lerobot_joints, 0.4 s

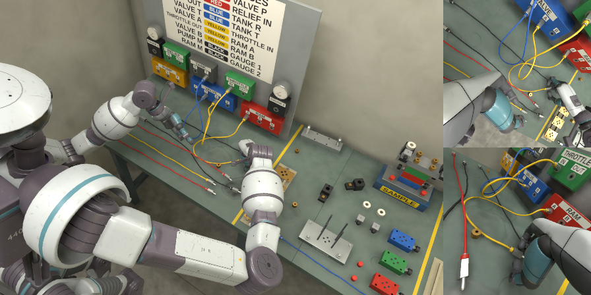R joints 55 53 -49 96 68 -47 -14, 714 -272 799, 3 3 -100, 74 67 4, 16, tips 24 33 133, 26 84 135, 8 54 93. L joints 44 14 -28 119 49 -101 119, 574 -86 967, -16 -90 -40, -39 -32 86, 15, tips 21 -33 153, 23 -83 155, 8 -54 93. Torso joints 500. Base. Camera -68 -651 2067, 50 32 -80, 56 -83 2
{"right_j1.pos": 55.0, "right_j2.pos": 53.0, "right_j3.pos": -48.8, "right_j4.pos": 95.6, "right_j5.pos": 68.4, "right_j6.pos": -47.4, "right_j7.pos": -14.1, "right_grip.pos": 13, "right_thumb_x.pos": 24.3, "right_thumb_y.pos": 32.8, "right_thumb_z.pos": 133.3, "right_index_x.pos": 25.7, "right_index_y.pos": 84.0, "right_index_z.pos": 135.3, "right_middle_x.pos": 8.5, "right_middle_y.pos": 54.2, "right_middle_z.pos": 93.2, "left_j1.pos": 44.0, "left_j2.pos": 14.5, "left_j3.pos": -28.5, "left_j4.pos": 118.6, "left_j5.pos": 49.1, "left_j6.pos": -101.4, "left_j7.pos": 118.9, "left_grip.pos": 13, "left_thumb_x.pos": 21.5, "left_thumb_y.pos": -33.0, "left_thumb_z.pos": 152.7, "left_index_x.pos": 23.2, "left_index_y.pos": -82.8, "left_index_z.pos": 154.6, "left_middle_x.pos": 8.0, "left_middle_y.pos": -54.0, "left_middle_z.pos": 92.6, "t1.pos": 499.5, "forward.pos": 0.0, "left.pos": 0.0, "turn_left.pos": 0.0}

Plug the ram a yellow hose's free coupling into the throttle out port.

{"right_j1.pos": 55.0, "right_j2.pos": 52.9, "right_j3.pos": -48.9, "right_j4.pos": 95.4, "right_j5.pos": 68.4, "right_j6.pos": -47.3, "right_j7.pos": -14.3, "right_grip.pos": 8, "right_thumb_x.pos": 24.3, "right_thumb_y.pos": 37.8, "right_thumb_z.pos": 133.3, "right_index_x.pos": 26.7, "right_index_y.pos": 78.8, "right_index_z.pos": 135.3, "right_middle_x.pos": 8.5, "right_middle_y.pos": 54.2, "right_middle_z.pos": 93.3, "left_j1.pos": 44.0, "left_j2.pos": 14.4, "left_j3.pos": -28.5, "left_j4.pos": 118.5, "left_j5.pos": 49.1, "left_j6.pos": -101.4, "left_j7.pos": 118.9, "left_grip.pos": 13, "left_thumb_x.pos": 21.5, "left_thumb_y.pos": -32.8, "left_thumb_z.pos": 152.8, "left_index_x.pos": 23.1, "left_index_y.pos": -82.9, "left_index_z.pos": 154.7, "left_middle_x.pos": 7.9, "left_middle_y.pos": -53.9, "left_middle_z.pos": 92.7, "t1.pos": 499.5, "forward.pos": 0.0, "left.pos": 0.0, "turn_left.pos": 0.0}
